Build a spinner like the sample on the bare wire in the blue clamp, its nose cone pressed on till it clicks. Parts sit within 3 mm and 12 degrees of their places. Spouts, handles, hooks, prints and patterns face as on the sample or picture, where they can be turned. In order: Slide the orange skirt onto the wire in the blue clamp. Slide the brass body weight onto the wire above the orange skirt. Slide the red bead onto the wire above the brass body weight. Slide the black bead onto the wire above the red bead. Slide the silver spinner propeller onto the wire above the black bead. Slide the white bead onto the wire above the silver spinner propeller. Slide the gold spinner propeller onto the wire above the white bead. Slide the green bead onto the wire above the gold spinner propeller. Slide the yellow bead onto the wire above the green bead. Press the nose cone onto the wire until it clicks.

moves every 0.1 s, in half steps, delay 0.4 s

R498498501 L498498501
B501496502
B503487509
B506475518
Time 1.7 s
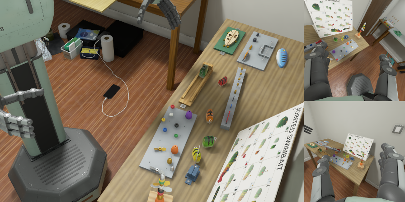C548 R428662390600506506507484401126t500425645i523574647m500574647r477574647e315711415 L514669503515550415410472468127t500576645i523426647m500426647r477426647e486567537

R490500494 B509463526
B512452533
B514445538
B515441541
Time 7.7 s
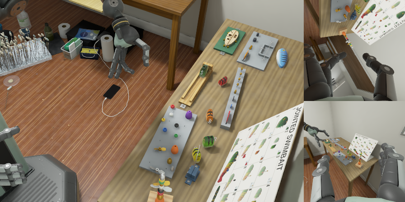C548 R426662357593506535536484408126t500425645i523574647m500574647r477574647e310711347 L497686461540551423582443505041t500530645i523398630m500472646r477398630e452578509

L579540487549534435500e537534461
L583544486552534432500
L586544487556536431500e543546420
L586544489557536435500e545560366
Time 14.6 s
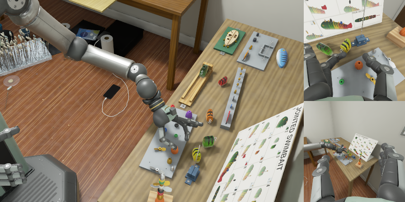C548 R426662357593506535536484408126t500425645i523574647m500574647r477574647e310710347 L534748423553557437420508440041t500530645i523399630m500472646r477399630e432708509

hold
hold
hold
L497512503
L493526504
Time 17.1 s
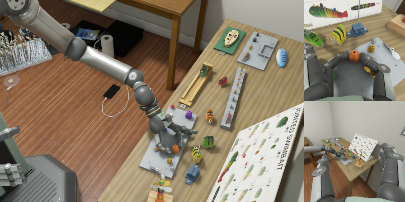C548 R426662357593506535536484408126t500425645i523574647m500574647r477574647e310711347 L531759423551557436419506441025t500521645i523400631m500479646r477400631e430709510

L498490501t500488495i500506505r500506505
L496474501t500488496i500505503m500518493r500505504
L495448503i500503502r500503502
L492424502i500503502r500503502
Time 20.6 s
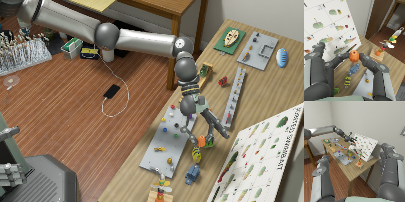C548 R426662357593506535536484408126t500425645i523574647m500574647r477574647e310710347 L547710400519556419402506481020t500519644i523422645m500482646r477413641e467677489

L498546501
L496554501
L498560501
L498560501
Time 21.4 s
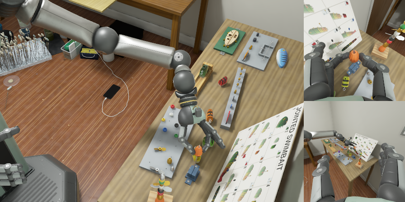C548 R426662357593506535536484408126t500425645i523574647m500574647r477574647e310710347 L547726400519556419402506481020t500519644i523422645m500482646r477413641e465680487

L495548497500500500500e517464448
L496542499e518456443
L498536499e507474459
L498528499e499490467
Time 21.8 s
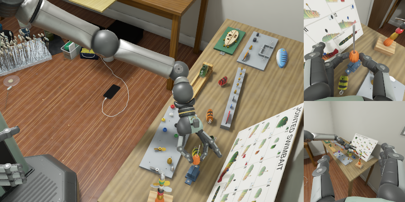C548 R426662357593506535536484408126t500425645i523574647m500574647r477574647e310710347 L547740400519556420402506481020t500519644i523422645m500482646r477413641e466679482

L496522499e495502481
L496516499e495508497
L494508500e497508503
Le498504501
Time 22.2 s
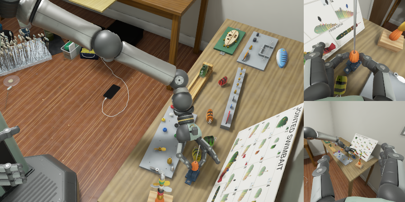C548 R426662357593506535536484408126t500425645i523574647m500574647r477574647e310711347 L547750400519556420402506481020t500519644i523422645m500482646r477413641e468673473

hold
hold
Lt500491497m500514495
Lt500497499m500505499
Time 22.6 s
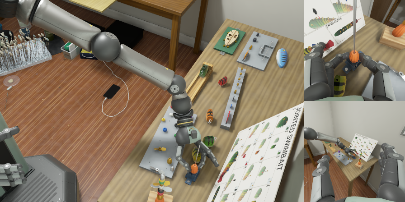C548 R425662357593506535536484408126t500425645i523574647m500574647r477574647e310710347 L547754400519556420402506481020t500519644i523422645m500482646r477413641e468673471

Lt500501500m500499500
hold
Lt500501500
Lt500501500m500499500
Lt500503500m500497500
Lt500507500i500492496m500494500r500495497
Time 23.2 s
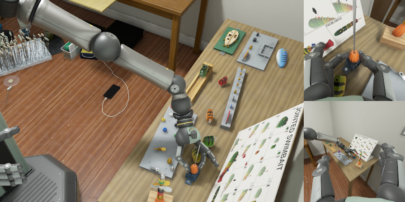C548 R425662357593506535536484408126t500425645i523574647m500574647r477574647e310710347 L547754400519557420402506481022t500520645i523422645m500480646r477413641e468674471

Li500486492r500492494
Li500483489m500497500
L495498503i500485489r500492494
L490494517500498500500i500489492r500491493e496518547
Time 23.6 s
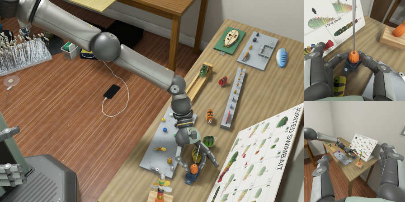C548 R426662357593506535536484408126t500425645i523574647m500574647r477574647e310710347 L547754399519557420402506481029t500523645i523420645m500477646r477412641e468674471

L488484532500496500500i500493495e490536594
L489464551500492500500e480544617
L488444555500490500500i500499499r500498498e473536613
L488420540499490498500
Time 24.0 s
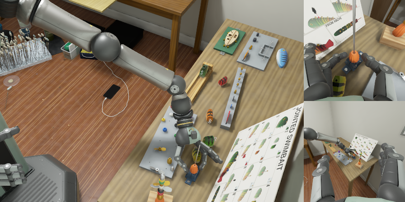C548 R425662357593506535536484408126t500425645i523574647m500574647r477574647e310710347 L547754399519557420402506481036t500527645i523403634m500474646r477403634e468674471

L489398513497490497500i500499499
L490388501497488497500i500498498r500498498
L489390499496488499500
L487394499496488499500
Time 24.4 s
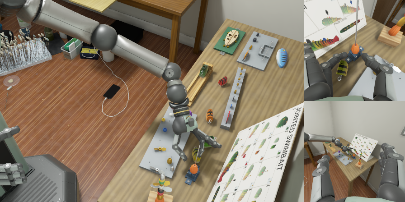C548 R426662357593506535536484408126t500425645i523574647m500574647r477574647e310710347 L545746410524557422403506474036t500528645i523398630m500474646r477398630e463682495

L483402498495488497500
L477426498495488497500
L468462498495488497500e485504527
L462506498498488499500
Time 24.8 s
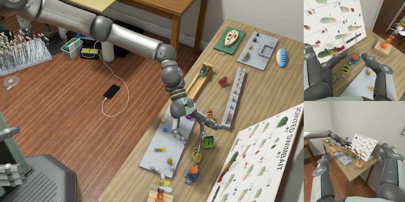C548 R426662357593506535536484408126t500425645i523574647m500574647r477574647e310710347 L544723411532555423406506466036t500528645i523399631m500474646r477399631e459683509

L453544496499488498500
L454574498502488499500
L457592501502488501500
L463602502502488501500
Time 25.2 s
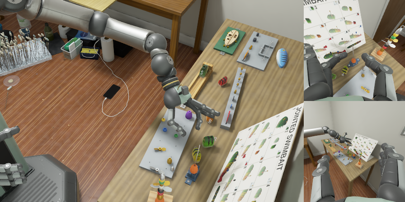C548 R425662357593506535536484408126t500425645i523574647m500574647r477574647e310710347 L538711410541552425411507456036t500528645i523399631m500474646r477399631e455683517

L469604502502490501500e464538497
L476598504504492501500
L486580504504494499500
L491566505502496501500
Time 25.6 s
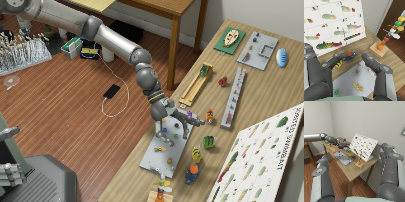C548 R426662357593506535536484408126t500425645i523574647m500574647r477574647e310710347 L530727410547554430414507449036t500528645i523399631m500474646r477399631e448690520

L495548503502498501500
L499524502
hold
hold
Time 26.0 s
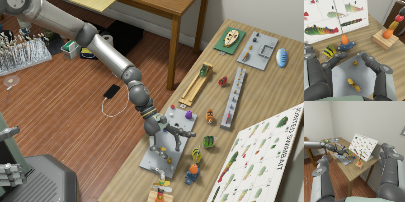C548 R426662357593506535536484408126t500425645i523574647m500574647r477574647e310710347 L526747411550556434417508444036t500528645i523399631m500474646r477399631e442697518

hold
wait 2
L501498502
hold
hold
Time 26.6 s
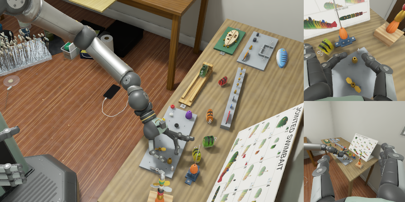C548 R425662357593506535536484408126t500425645i523574647m500574647r477574647e310710347 L526752411550556434418508444036t500528645i523399631m500474646r477399631e440699516

hold
L497508503
L495518503
L494524502
L498522501
L498520501
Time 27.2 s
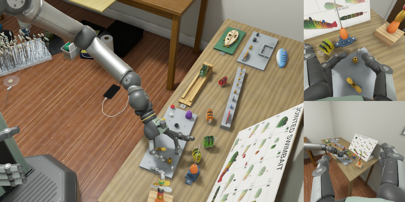C548 R426662357593506535536484408126t500425645i523574647m500574647r477574647e310710347 L526752411550556434418508444036t500528645i523399631m500474646r477399631e440699516

L498514499
hold
L498500501
hold
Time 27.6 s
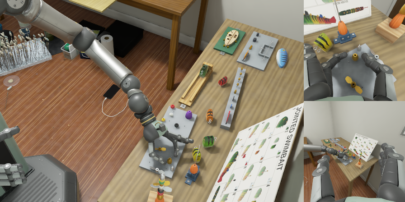C548 R425662357593506535536484408126t500425645i523574647m500574647r477574647e310710347 L525758412550557434418508444036t500528645i523399631m500474646r477399631e439700515

hold
Lt500497500i500498498m500502500r500498498
Lt500496500m500504500
Lt500496500
Lt500496500m500504500
Lt500496500m500504500
Lt500496500
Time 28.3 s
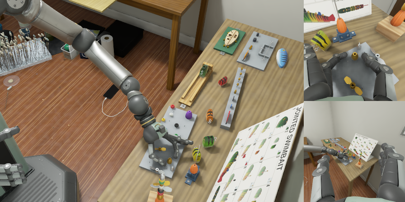C548 R425662357593506535536484408126t500425645i523574647m500574647r477574647e310710347 L525760412550556434418508444035t500527645i523399631m500475646r477400631e439701514

Lt500496500m500504500
Lt500496500m500504500
Lt500496500
Lt500496500m500504500
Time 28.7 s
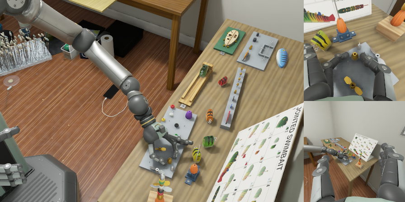C548 R426662357593506535536484408126t500425645i523574647m500574647r477574647e310710347 L525760412550556434418508444026t500523645i523400631m500479646r477400632e439701514

Lt500496500m500504500
Lt500499500m500501500
Lt500496498i500499499m500507497r500499499
Lt500491496i500502502m500515494r500502501
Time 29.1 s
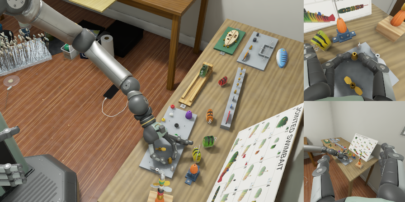C548 R426662357593506535536484408126t500425645i523574647m500574647r477574647e310710347 L525759412550556434418508444017t500518645i523400631m500484646r477400632e439701514

Lt500488495i500505504m500518492r500505504
Li500507505r500506505
L498490501i500507505m500518493r500504503
L498476501i500507505r500503502
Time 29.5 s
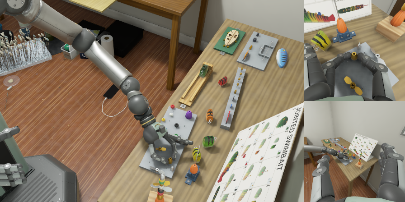C548 R425662357593506535536484408126t500425645i523574647m500574647r477574647e310710347 L525759412550556434418508444015t500517645i523400632m500485646r477400632e439701514

L500456500i500507504m500517493r500503502e512484513
L502438499i500506504
L505420497500498500500i500505503r500503502
L512408491500496500500i500504502
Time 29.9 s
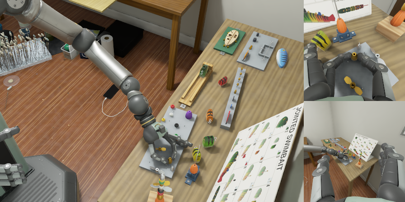C548 R426662357593506535536484408126t500425645i523574647m500574647r477574647e310710347 L525759412550557434418508444012t500516644i523407637m500486646r477408638e439701515

L521400486500492500500
L525400485500488500500e531480485
L524398483500488500500i500503501e534478479
L524400483500488500500e534480472
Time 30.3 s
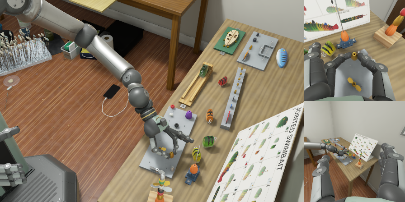C548 R426662357593506535536484408126t500425645i523574647m500574647r477574647e310710347 L527744411551556435418508443012t500516644i523415642m500486646r477412640e443696518

L528406482500486500500i500503501e535482461
L535412478500486500500i500503501m500517492e538482450
L541434474500488500500
L548464470500492500500
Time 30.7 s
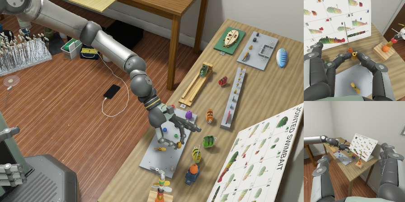C548 R426662357593506535536484408126t500425645i523574647m500574647r477574647e310710347 L532726408555556439422508437012t500516644i523418643m500486646r477413641e448693515

L539496475500494500500
L522512488
L508516498
L500508500
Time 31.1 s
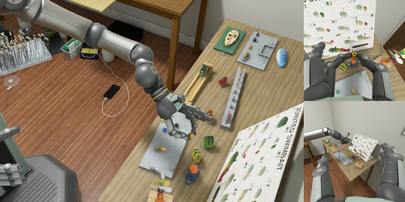C548 R425662357593506535536484408126t500425645i523574647m500574647r477574647e310710347 L540708404561556444429508430012t500516644i523422645m500486646r477413641e455689506

hold
hold
hold
hold
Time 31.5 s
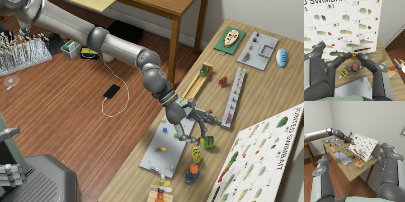C548 R426662357593506535536484408126t500425645i523574647m500574647r477574647e310710347 L546709400562557446431508428012t500516644i523423645m500486646r477413641e457689500

L498502499
L498508499
L498512499
L498512501
L498512501
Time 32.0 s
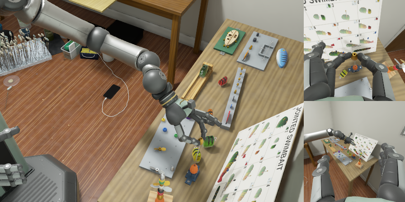C548 R426662357593506535536484408126t500425645i523574647m500574647r477574647e310710347 L546710400563556446431508428012t500516644i523423645m500486646r477413641e457689500

L498516501
L498526501
L498538501e496506501
L498548501e494508500
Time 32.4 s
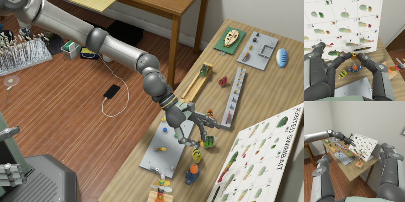C548 R426662357593506535536484408126t500425645i523574647m500574647r477574647e310710347 L546713399563556446431508428012t500516644i523423645m500486646r477413641e456690500

L498556501e491512496
L496560501e488514493
L498560501e489514491
L498558501e491512488
